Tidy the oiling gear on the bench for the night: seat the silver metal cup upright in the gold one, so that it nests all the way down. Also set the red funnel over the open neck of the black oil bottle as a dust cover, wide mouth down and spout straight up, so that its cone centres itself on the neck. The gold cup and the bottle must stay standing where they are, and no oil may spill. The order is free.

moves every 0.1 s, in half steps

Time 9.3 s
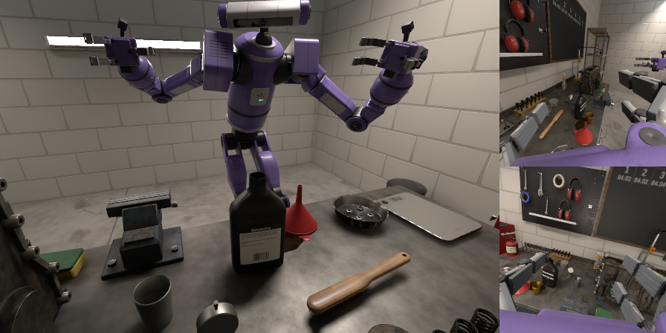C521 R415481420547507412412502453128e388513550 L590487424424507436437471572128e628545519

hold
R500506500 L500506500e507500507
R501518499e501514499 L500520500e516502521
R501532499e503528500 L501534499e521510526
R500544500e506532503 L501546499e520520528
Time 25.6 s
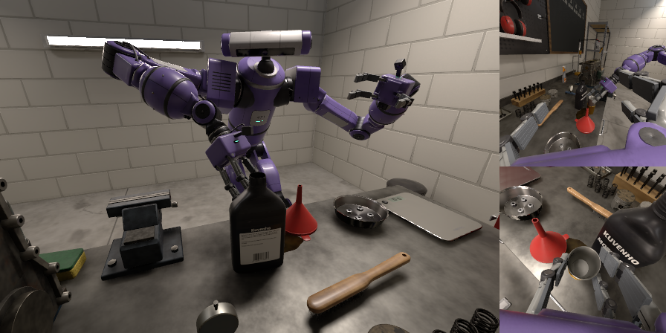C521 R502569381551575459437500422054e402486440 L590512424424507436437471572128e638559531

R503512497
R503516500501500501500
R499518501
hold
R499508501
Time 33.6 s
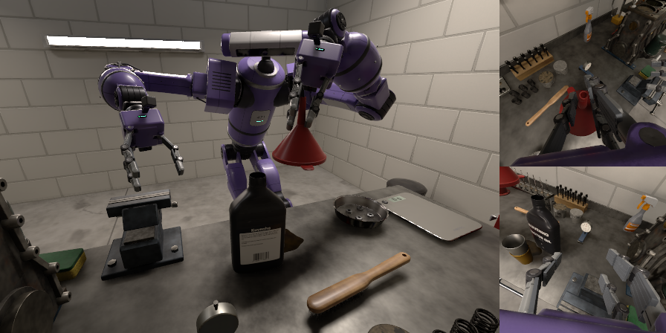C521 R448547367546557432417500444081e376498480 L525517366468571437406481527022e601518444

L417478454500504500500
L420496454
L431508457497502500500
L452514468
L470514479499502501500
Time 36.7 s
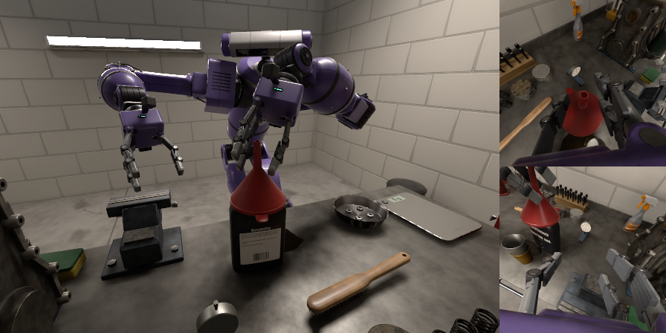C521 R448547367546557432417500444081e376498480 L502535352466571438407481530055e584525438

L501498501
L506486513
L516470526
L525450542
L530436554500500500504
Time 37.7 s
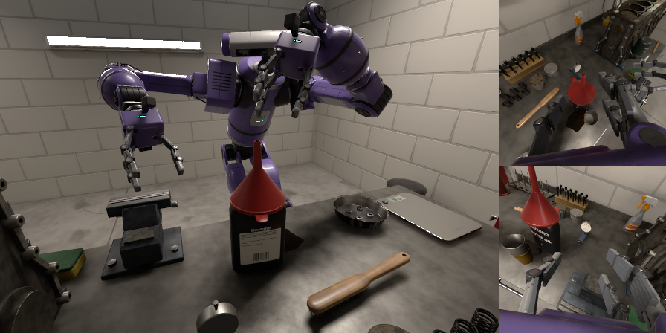C521 R448547367546557432417500444081e376498480 L515510374465570438407480530074e599515442

L514470525
L506486513
hold
hold
hold
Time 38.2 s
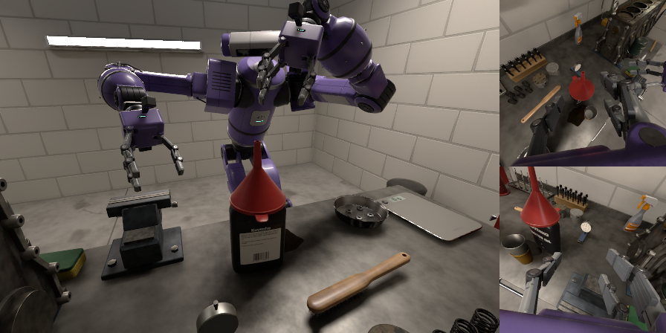C521 R448547367546557432417500444081e376498480 L517506378465570438407481531075e600513443

hold
hold
hold
hold
hold
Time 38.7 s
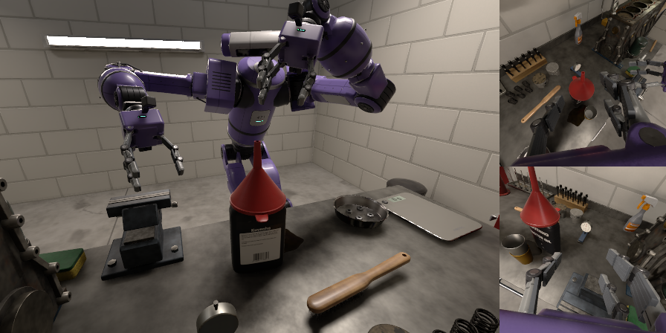C521 R448547367546557432417500444081e376498480 L517506378465570438407481531075e600513443

done
